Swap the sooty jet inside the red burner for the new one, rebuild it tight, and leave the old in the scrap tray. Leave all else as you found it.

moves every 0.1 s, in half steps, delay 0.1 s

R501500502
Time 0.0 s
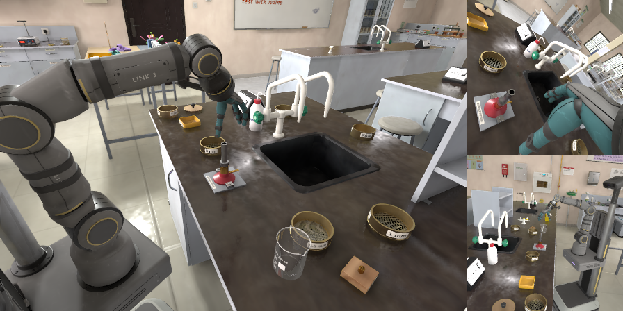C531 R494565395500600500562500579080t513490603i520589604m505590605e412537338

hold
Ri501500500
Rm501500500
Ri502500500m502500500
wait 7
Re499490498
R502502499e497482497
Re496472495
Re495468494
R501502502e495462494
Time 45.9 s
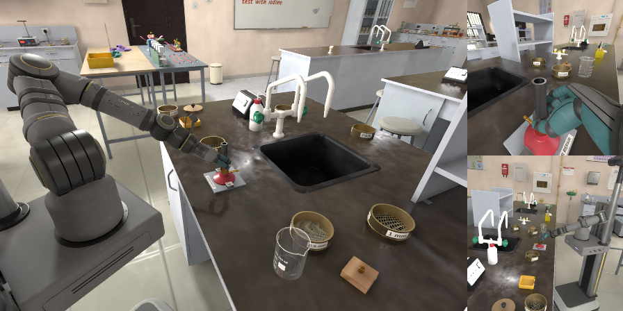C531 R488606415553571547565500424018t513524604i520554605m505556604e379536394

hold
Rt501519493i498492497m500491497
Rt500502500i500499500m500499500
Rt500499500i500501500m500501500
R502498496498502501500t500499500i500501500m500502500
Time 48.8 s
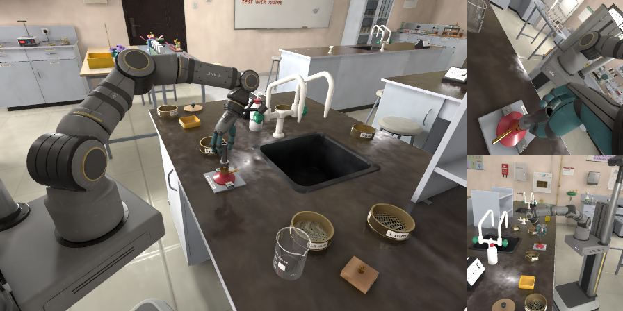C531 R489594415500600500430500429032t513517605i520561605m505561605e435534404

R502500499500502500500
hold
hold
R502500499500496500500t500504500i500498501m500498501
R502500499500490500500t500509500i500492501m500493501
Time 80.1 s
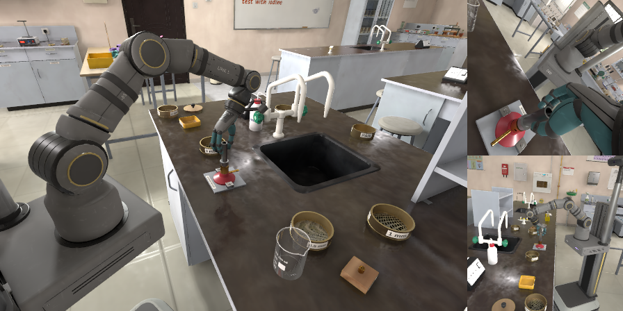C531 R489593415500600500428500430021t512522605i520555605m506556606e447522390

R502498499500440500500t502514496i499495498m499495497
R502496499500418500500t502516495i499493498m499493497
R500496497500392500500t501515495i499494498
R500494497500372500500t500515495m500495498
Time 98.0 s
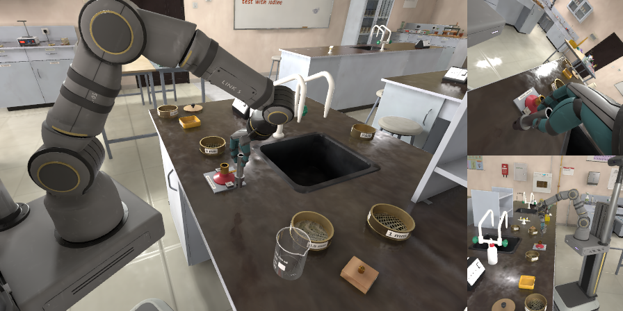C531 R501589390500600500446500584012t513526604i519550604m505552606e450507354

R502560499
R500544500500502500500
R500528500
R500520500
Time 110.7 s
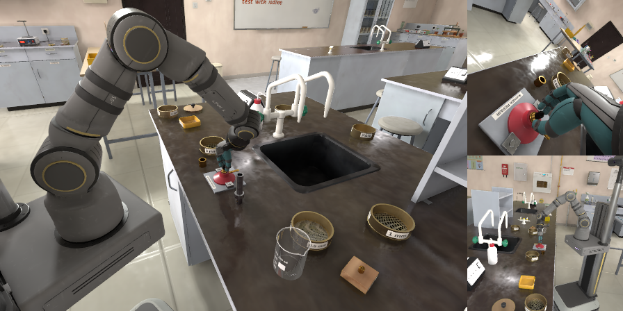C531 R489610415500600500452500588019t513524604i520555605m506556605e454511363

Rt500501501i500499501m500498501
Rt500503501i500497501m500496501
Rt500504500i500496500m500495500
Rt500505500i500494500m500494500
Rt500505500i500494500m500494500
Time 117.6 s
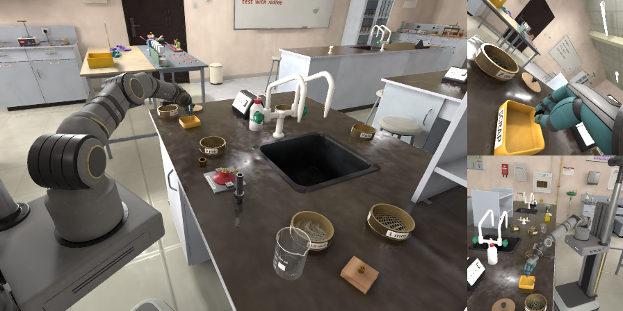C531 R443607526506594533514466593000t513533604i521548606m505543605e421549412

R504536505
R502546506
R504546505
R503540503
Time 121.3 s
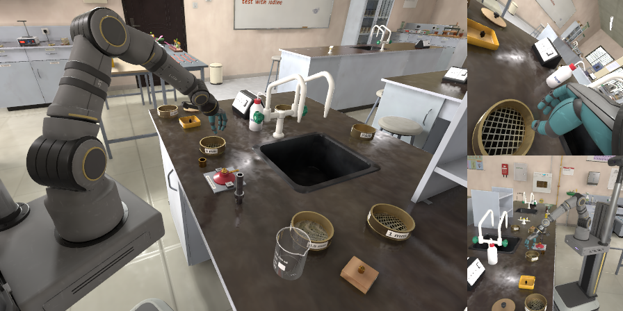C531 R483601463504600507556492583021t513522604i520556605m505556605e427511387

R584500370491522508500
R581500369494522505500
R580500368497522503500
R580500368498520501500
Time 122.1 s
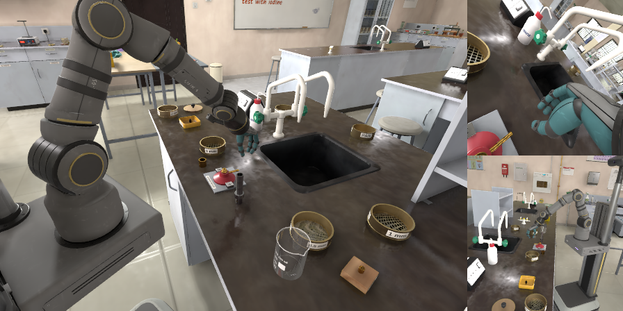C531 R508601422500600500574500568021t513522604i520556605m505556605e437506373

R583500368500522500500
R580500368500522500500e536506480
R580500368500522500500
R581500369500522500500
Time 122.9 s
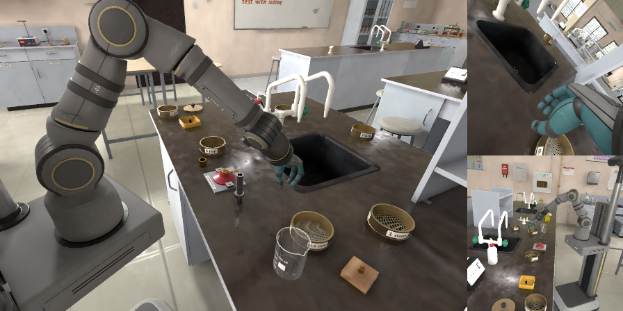C531 R534601380500600501588500548021t513522604i520556605m505556605e449508365

R581500369499522498500
R581500369500522500500
R581500369500522500500
R578500369500520500500
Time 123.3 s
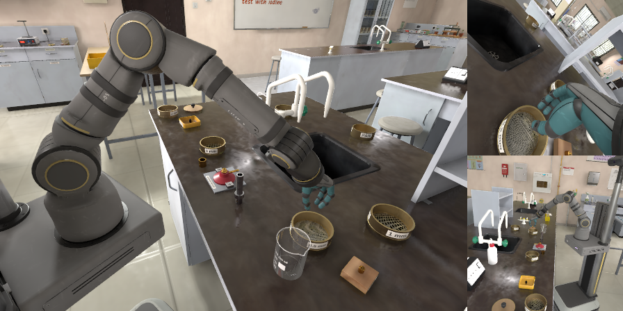C531 R547601359500600500593500537021t513522604i520556605m505556605e458514362

R578500372499522498500e563562466
R575498377499522498500e559566464
R565500396499522498500
R552500415500520500500
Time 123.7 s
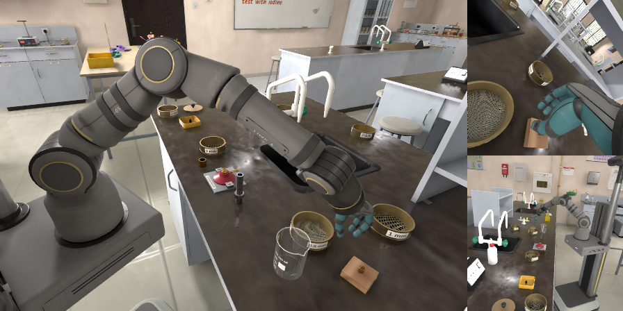C531 R560601339500600500596500526021t513522604i520556605m505556605e469523356

R536508441500520500500
R523514462499518498500
R511514483499514498500
hold
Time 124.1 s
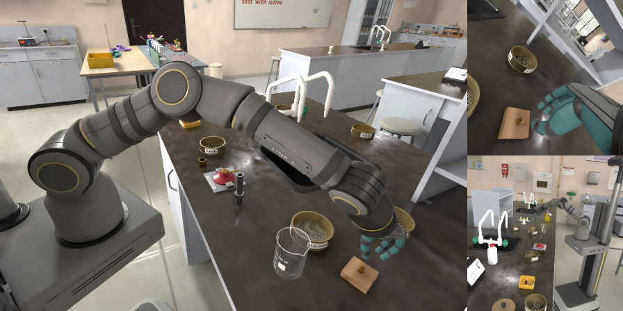C531 R567602327499600500599501515021t513522604i520556605m505556605e474531352

hold
hold
R500500500
hold
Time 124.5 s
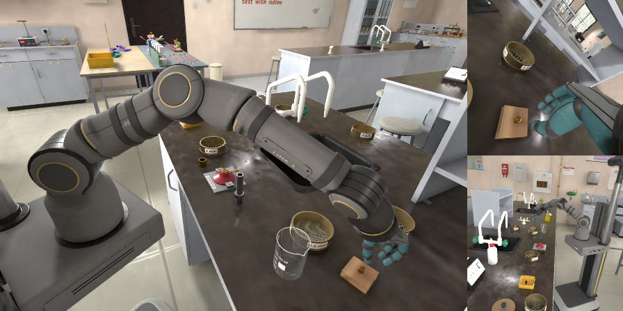C531 R567603326500600500599500512021t513522604i520556605m505556605e474532352

hold
hold
R500500503
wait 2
R495510509
R492524515
R487538522
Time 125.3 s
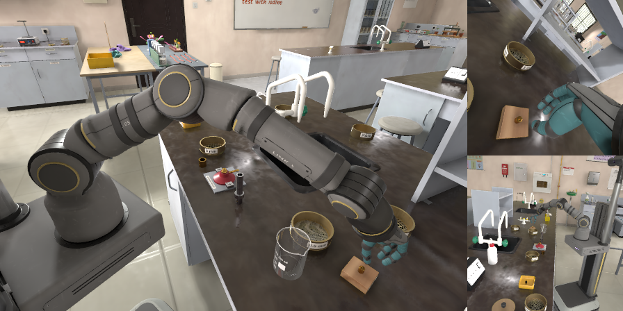C531 R567604327500600500599500512021t513522604i520556605m505556605e474531353

R485546523
R490546519
R493542511
R497538505
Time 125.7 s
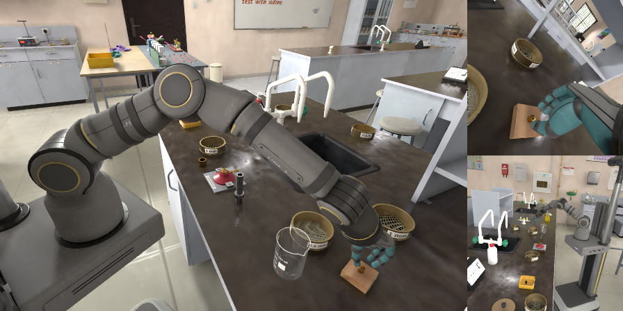C531 R565611330500600500599500512021t513522604i520556605m505556605e474531354

R500532500
R501522502
hold
R500504500
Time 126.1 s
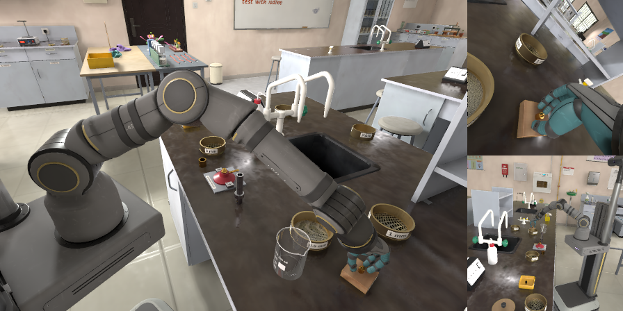C531 R565616330500600500599500512021t513522604i520556605m505556605e475533353

hold
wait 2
Rt500503500i500497500m500498500
Rt500505500i500495500m500496500
Ri500495500m500496500
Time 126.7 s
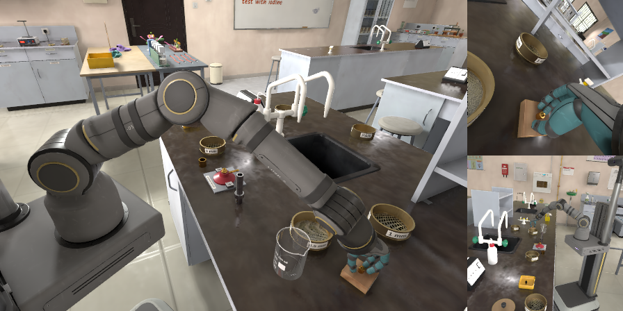C531 R565616330500600500599500512017t513525604i520554606m505555605e476534353

Rt500504500i500494500m500496500
Rt500504500i500494500m500495500
Ri500494500
Rt500504500i500494500m500495500
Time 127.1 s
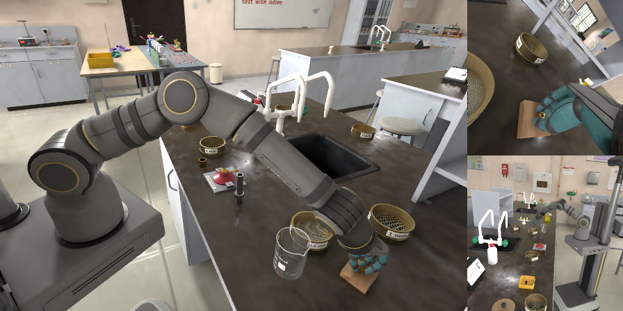C531 R565616330500600500599500512007t513529604i520547606m505549605e476534353

Rt500499500i500494499m500495500
Rt500503499i499498499m500499499
Rt500506498i499499499m500499499
hold
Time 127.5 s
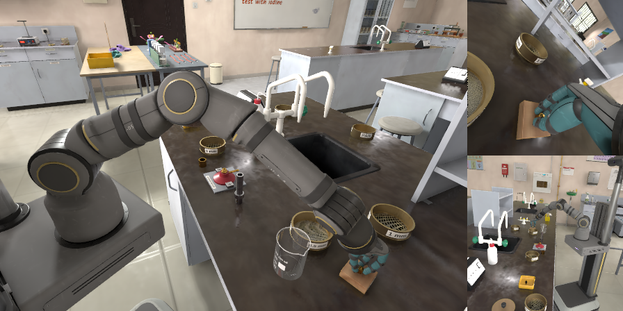C531 R565616330500600500599500512005t513528605i520544606m505548605e475534353

Rt501508498i499497499m500497499
Rt501506499
hold
hold
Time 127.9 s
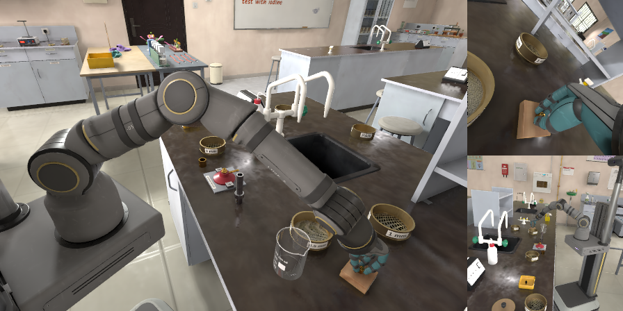C531 R565616330500600500599500512004t513530604i520545606m505548605e476534353

hold
R500494500t500505499i500498499
R500486500
R500478500m500497499
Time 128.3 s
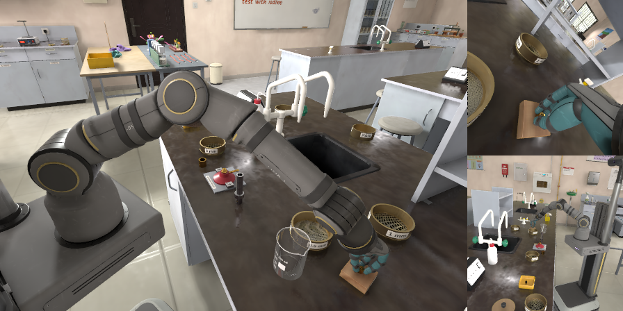C531 R565615330500600500599500512004t513530605i520545605m505548605e475533353

R500470503
R500454503
R500436503500498500500
R498418504500490500500
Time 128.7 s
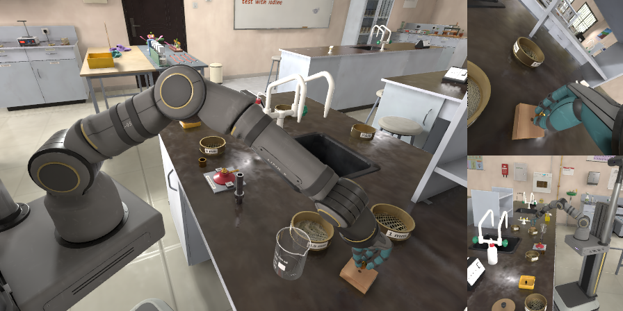C531 R565610330500600500599500512004t513530605i521545605m505549606e474532354

R495406507500480500500
R484410518500468500500e477464498
R472422529500460500500
R457444549500454500500
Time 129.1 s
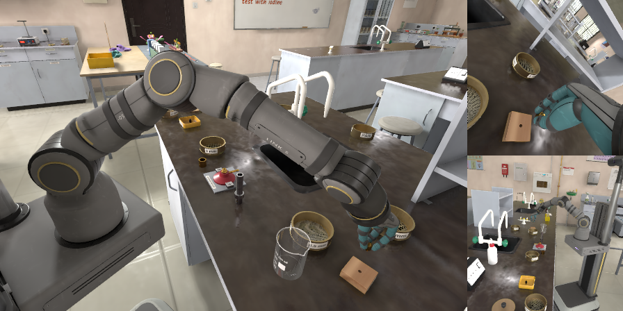C531 R563597332500600500597500523004t513530605i521545605m505549606e471527353

R443464563500452500500m500496498
R431482579500450500500t501505498
R420492591501450502500t501506498
R410496601501450502500
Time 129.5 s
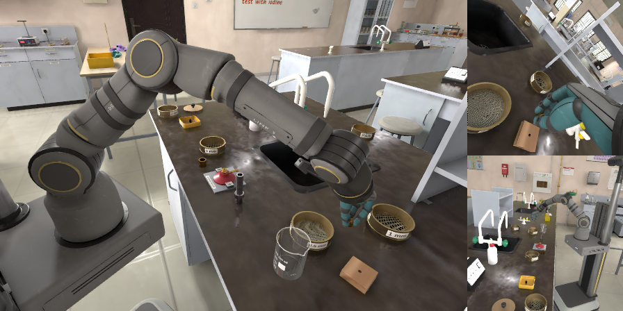C531 R555591341501600500588500548004t513530605i521545605m506548605e465519354

R405498608501450502500t500506498
R402500611498450501500i499497499
R401500612498450501500
R401500612500450503500
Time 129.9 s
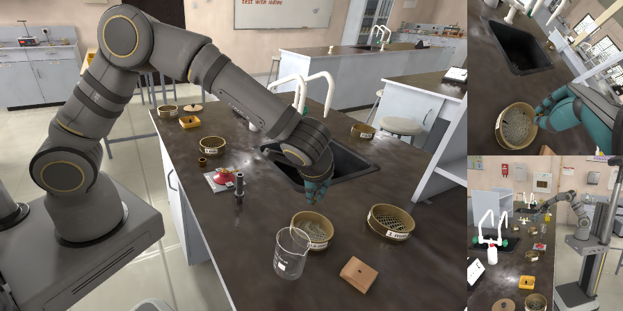C531 R540591358501600500572500570004t514530604i521545605m506548605e456511356

R401500612501450502500
R401500609501450502500
R401500609501450502500
R402500611501450502500
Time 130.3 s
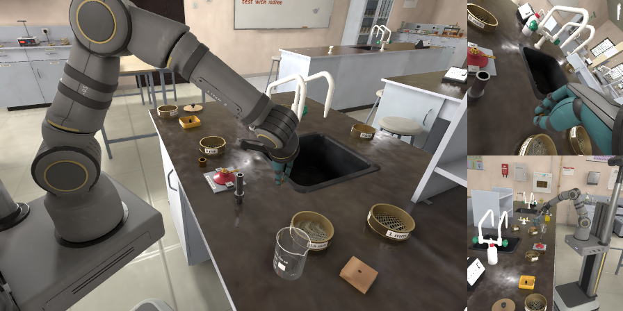C531 R524591376500600500550500586004t513530604i521545605m506548605e447505357

R402500611501450502500
R402498611500450500500
R401498609500450500500
R402500608500450500500
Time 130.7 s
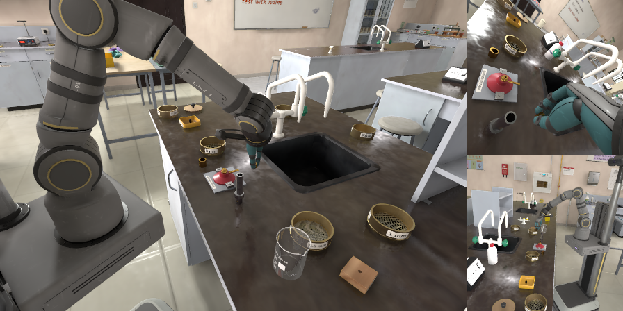C531 R508591393500600500525500597004t513530604i521545605m506548605e440502358

R407502604498450501500
R418512592500450503500
R432524575501450502500
R451544554501450502500e525518539
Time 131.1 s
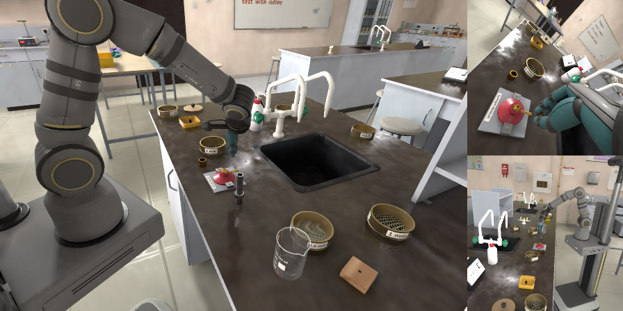C531 R494592409500600499497501600004t513530604i521545605m506548605e437502360

R468558537501452502500
R484562521500464500500
R493554511500478500500
R497536503
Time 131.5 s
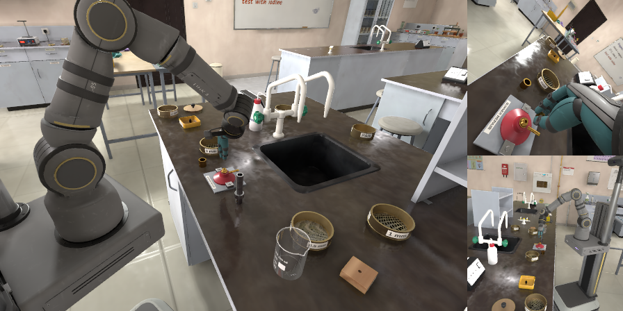C531 R489600415500600499473500596004t513530604i521545605m506548605e441505366

hold
hold
hold
hold
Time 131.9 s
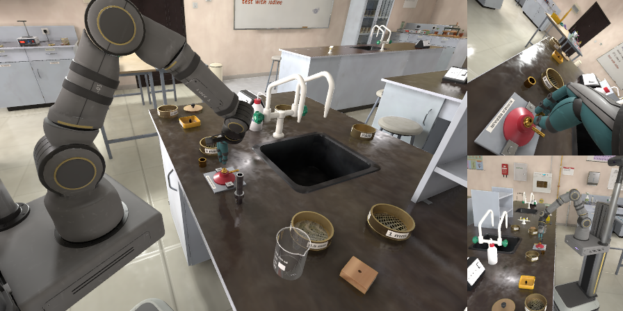C531 R488604415500600500471500596004t513530604i521545605m506548605e444507368

R503506500
R502512499
R502518499
R502520499
hold
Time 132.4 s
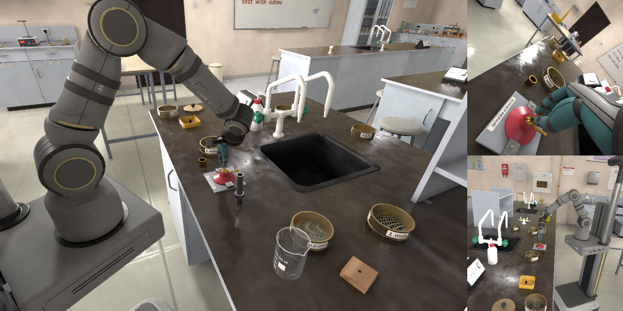C531 R488605415500600500471500596004t513530604i521545605m506548605e445507368

hold
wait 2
R500502500
R500504500
R500506500
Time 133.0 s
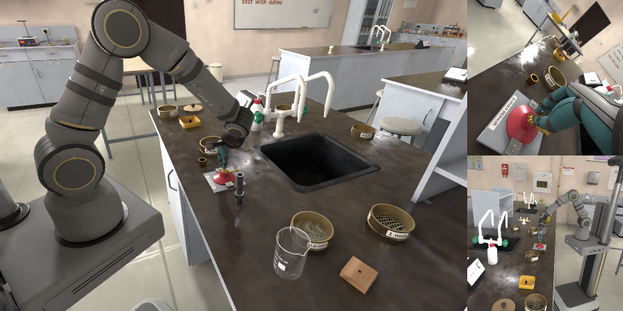C531 R488607415500600500471500596004t513530604i521545605m506548605e446508369

R500506500
R500508500
R500508500
hold
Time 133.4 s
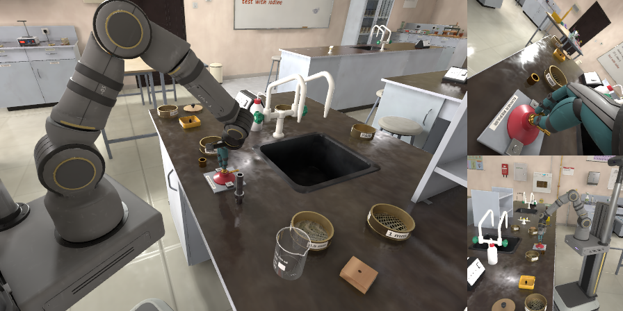C531 R488608415500600500471500596004t513530604i521545605m506548605e446508369

hold
hold
Rt500510497i499497499m499494497
Rt501513496i499496499m499493497
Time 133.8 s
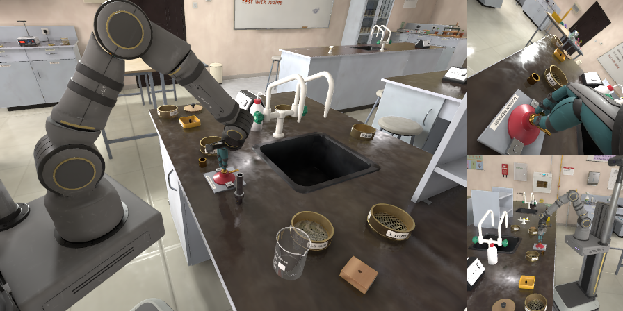C531 R488608415500600500471500596004t513530604i520545605m506548605e446508369

R502504499
R503506500i499495499
R503508500i498495498m500492496
R501510502
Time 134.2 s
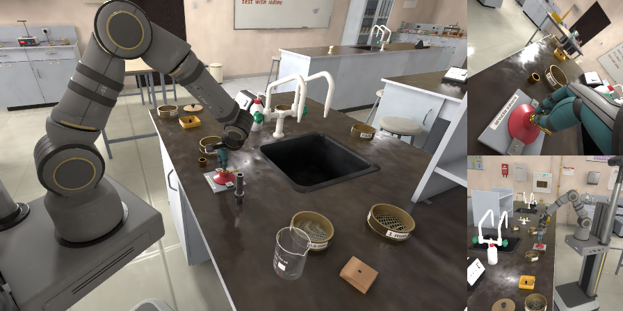C531 R488609415500600500471500596002t514532604i521544606m505548605e446508369

R500510500
R500512500
hold
Rt499511496m500493497
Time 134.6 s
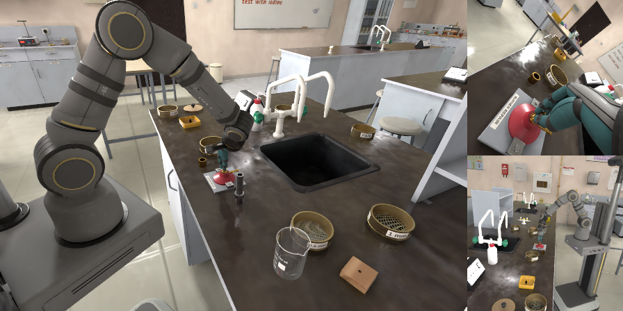C531 R488609415500600500471500596001t514532604i520544605m505548605e447509369

hold
hold
Rt499515494i498494498m500491496
Rt499516493i498493497m500490495
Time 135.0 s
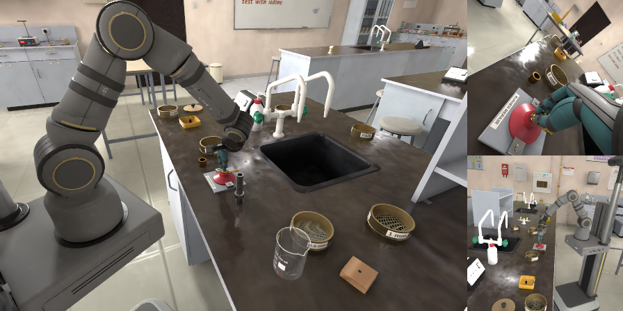C531 R488610415500600500471500596002t514532604i520544605m505548605e447509369

R500508500
R500510500
R500512500
R500514500
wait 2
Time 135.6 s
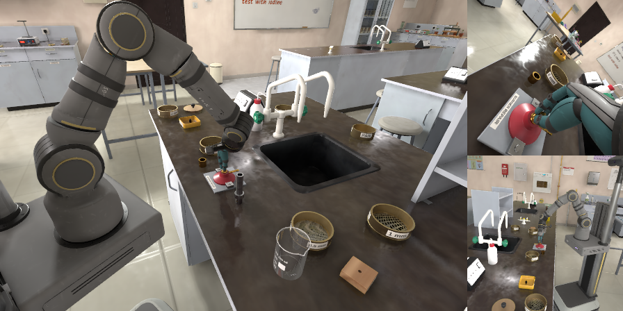C531 R488610415501600500471500596002t514531604i520544605m505547604e447509369

hold
R500508500t499509497i499497499m500496498
R500504500t500501500i500501500m500500501
Rt500499500m500501500
R500502500t500499500i500502500m500502500
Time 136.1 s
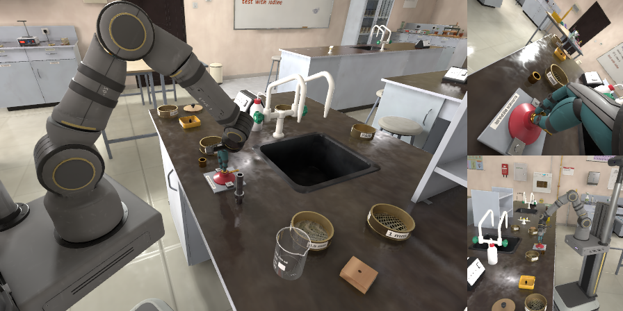C531 R488610415500600500471500596004t514530604i520545605m505548604e447509369

Rt500498500i500502500m500503501
R502500499t500498500i500503500m500504501
R502488499t499491500i500512500m500511502
R502474499500498500500t499486500i500518500m500515501
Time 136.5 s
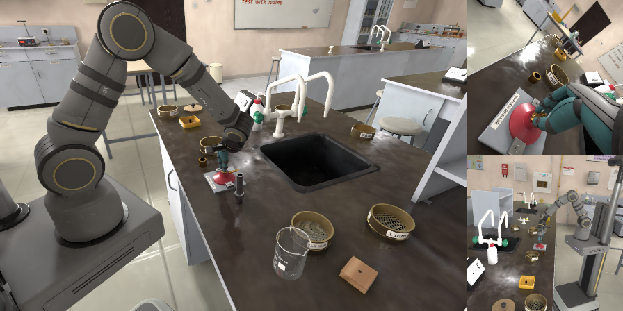C531 R488610415500600500471501596009t514527604i520548605m505551605e447509369

R502460499500492500500t499486500i500517500m500515500
R502454499500482500500m500509500
R504454502500472500500
R504458502500464500500
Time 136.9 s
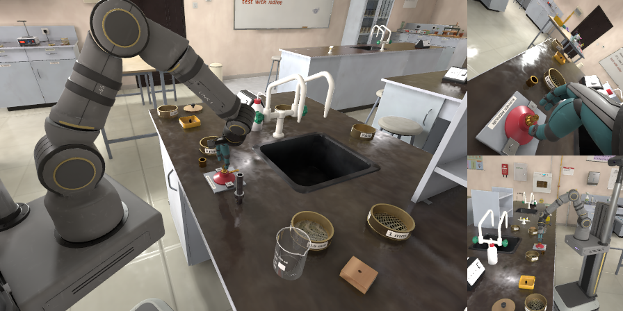C531 R489604415500600500466500594040t513513604i520566605m505566605e445507368

R503472500500472500500
R502484499
R502494499
hold
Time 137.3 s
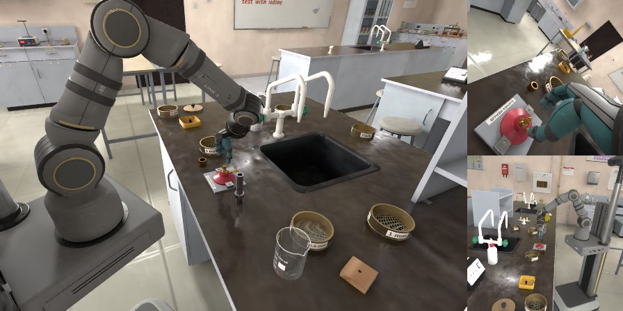C531 R489600415501600500453500588041t513512604i520566605m505567605e445508368

hold
R492500509500494500500t500499500i500501500m500501500
R481502521500488500500
R466502537500484500500
R451504551500482500500
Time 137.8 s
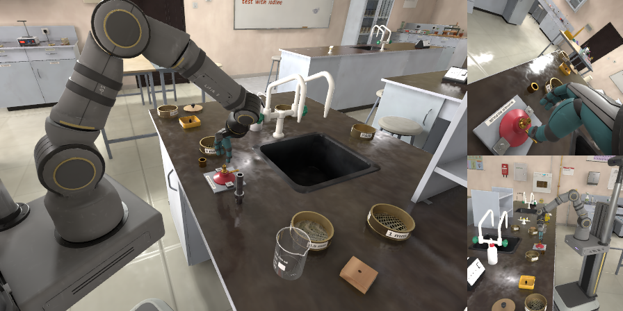C531 R488600416501600500451500587043t513512604i520567605m505567605e446508369

R437506565500482500500
R427506574500482500500
R427508574500482500500
R433510569501482502500
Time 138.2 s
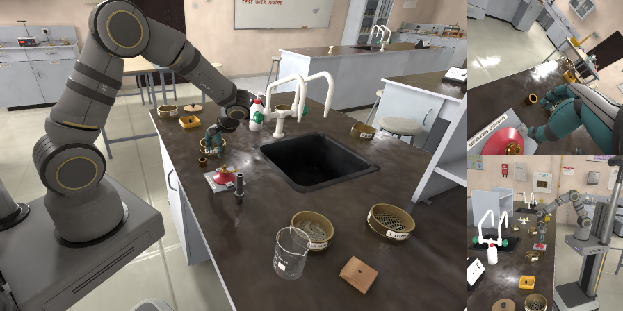C531 R479601426501600500442501582043t512512604i520567605m505567605e444508371

R448520554501482502500
R462530539501484502500
R478536524500486500500
R489536512500490500500
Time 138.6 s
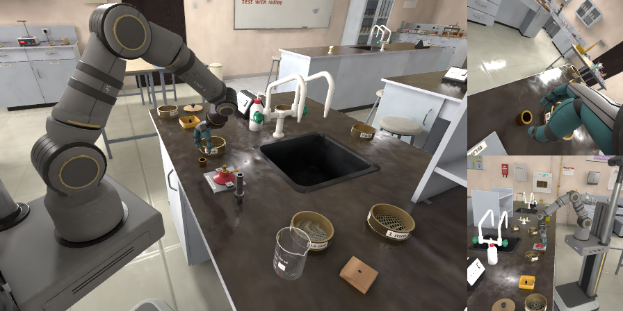C531 R470603435500600500434500576043t513512604i520567605m505567605e443510375

R497526503
hold
hold
hold
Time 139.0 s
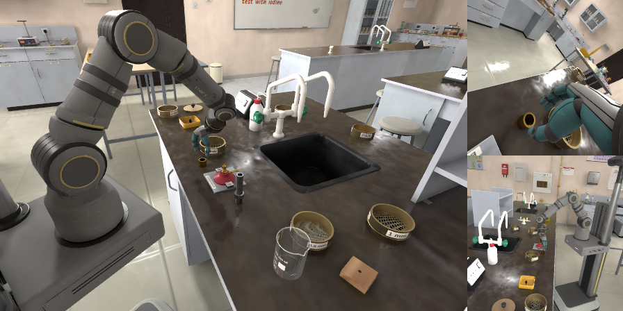C531 R468608437500600500431500573043t513512604i520567605m505567605e445512378

R500500500
hold
R500502500t500501500
R500510500t500506500i499497500m500497500
R500522500t500501500i500498500m500498500
R500538500t500507499i500496499m500497499
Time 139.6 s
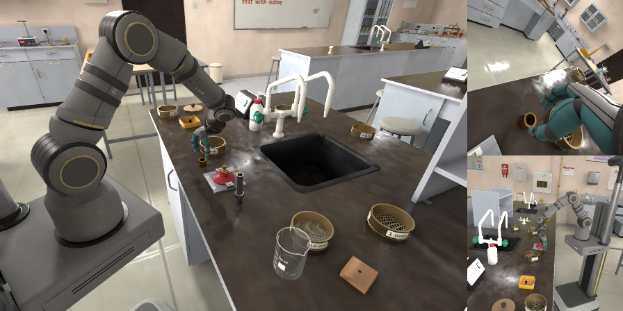C531 R468609437500600500431500573039t513514604i520566605m505566605e445512378

R501548502t500499500i501500500m500500499e512522521
R501548502t500498500i500501500m500501500
R500540500m500501501
R502526499
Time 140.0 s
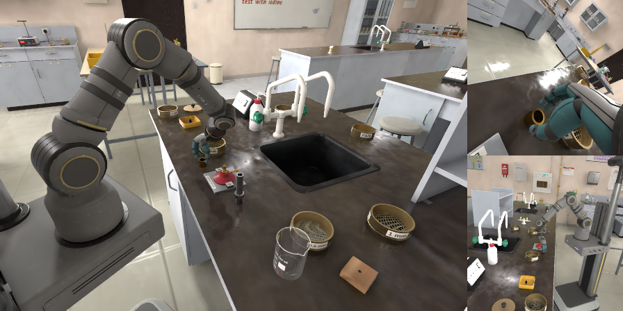C531 R468616437500600500431500573038t512514604i520565605m505566605e447515381

hold
hold
hold
R500500500
hold
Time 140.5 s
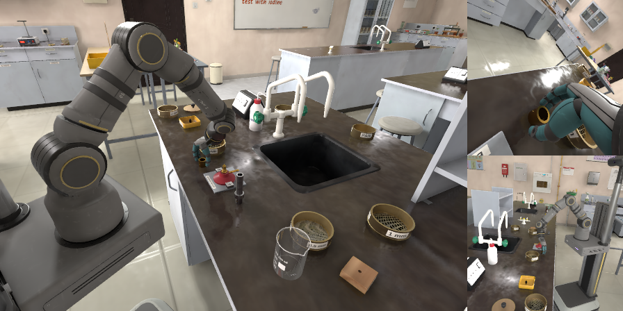C531 R468619437500600500431500573040t512513604i520566605m505566606e448517382

Rt500503500i500497500m500497500
Rt500509500i500492500m500491500
Rt500512500i500488500m500488500
Rt500503500i500499500m500498499
Rt501507499i499497500m500497499
Rt501511497i499496499m500496498
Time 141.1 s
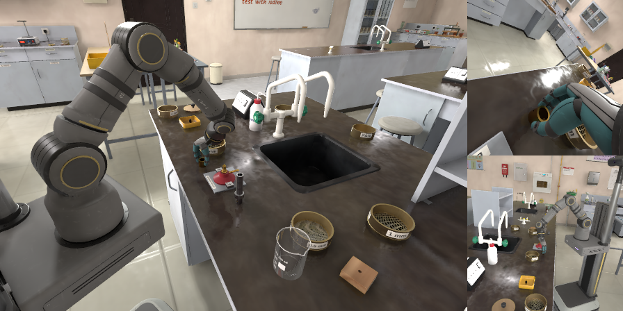C531 R468619437500600500431500573025t512520605i520558605m505558605e448517382

R502498499t501512497i499494499m500494498
R502488499i500493498m500494498
R500474500
R500454500
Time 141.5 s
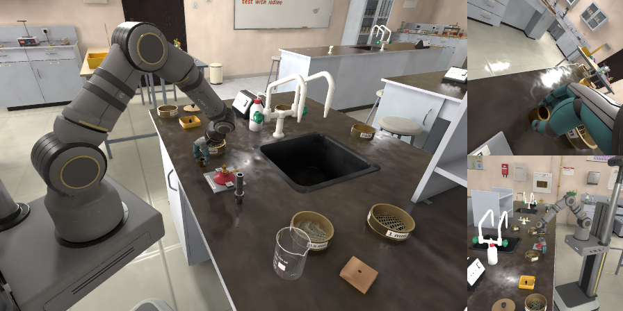C531 R468618437500600500431500573021t513523604i520558605m506557605e448516382

R502438499
R505424496500504500500
R508418491500508500500
R519424482500512500500
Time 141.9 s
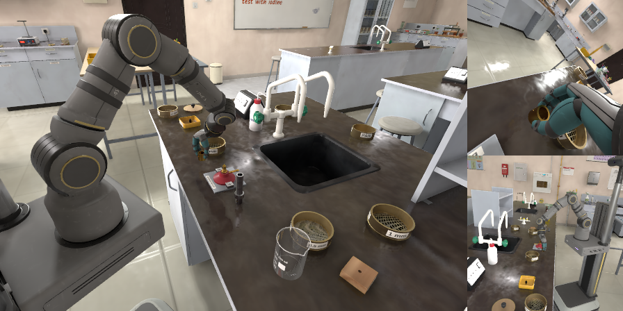C531 R468610437500600500431500573021t513523604i521557605m506556605e445513379

R531440469500514500500
R548460452500516500500
R561478439500516500500
R570490428500518500500
